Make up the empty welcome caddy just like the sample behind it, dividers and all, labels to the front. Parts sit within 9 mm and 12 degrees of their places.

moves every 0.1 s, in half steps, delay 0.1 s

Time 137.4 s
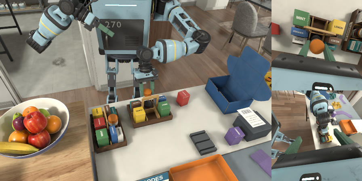C541 R474594458581558493519462409110e374614477 L518666430510594467404500472045e585611475

hold
hold
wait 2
L503510493
L504520485
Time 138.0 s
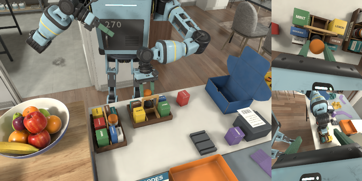C541 R474594458581558493519462409110e374614477 L518666429509594467404500472045e585611475

L504524485500502500500
L503524487
L502522494
L501518498
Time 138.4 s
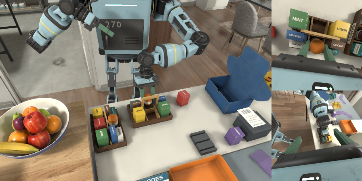C541 R474594458581558493519462409110e374614477 L519672426509594467404500473045e584614475

hold
L500506500
hold
hold
L500506500500500500510
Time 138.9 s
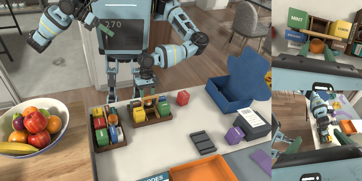C541 R474594458581558493519462409110e374614477 L519672426509594467404500473045e584614475

L500506500500500500506
hold
hold
L500486500
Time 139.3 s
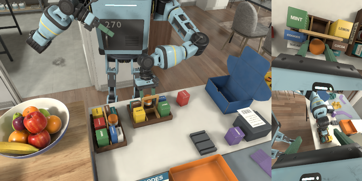C541 R474594458581558493519462409110e374614477 L519673426509594467404500473051e584614475

L500468500
L506448502503506500500
L518434507504516498500e526458500
L531436509505524497503
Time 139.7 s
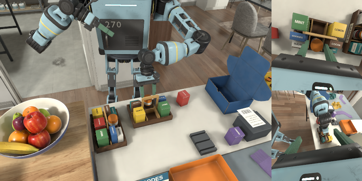C541 R474594458581558493519462409110e374614477 L520665427508594468403500476051e585611475

L540456511507532495500
L546474513507536495505
L548482513507536495500
L550488514505536497505
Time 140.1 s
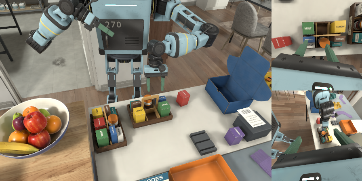C541 R474594458581558493519462409110e374614477 L530655430503596471400505504059e597602481

L553492514505536497500
L553494514505536497504
L553496514505538497500
L553500514504538498505
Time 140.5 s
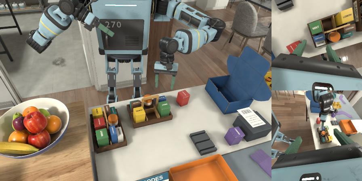C541 R474594458581558493519462409110e374614477 L542654433498597474406507533068e607599490

L552500516504536498500
L552502516506536499505
L550504514504536501500
L550506514503536502500
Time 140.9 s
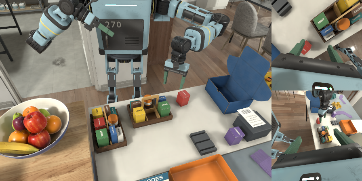C541 R474594458581558493519462409110e374614477 L553654436491597479418505558078e615597500

L552508516503538502500
L552512516503538502500
L550516514503536502500
L546522513503536502503
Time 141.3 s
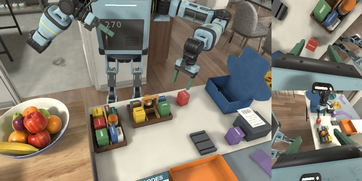C541 R474594458581558493519462409110e374614477 L563656439484598484435502576078e619595507

L543528514502536504500
L535536510500530503500
L525542507499520502500
L512534504499510502500e500500503
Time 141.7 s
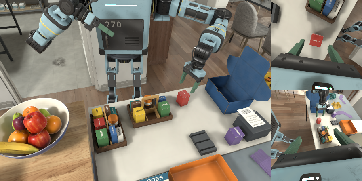C541 R474594458581558493519462409110e374614477 L572664442478597490457500590081e622596513

L504516501500504500500
hold
hold
hold
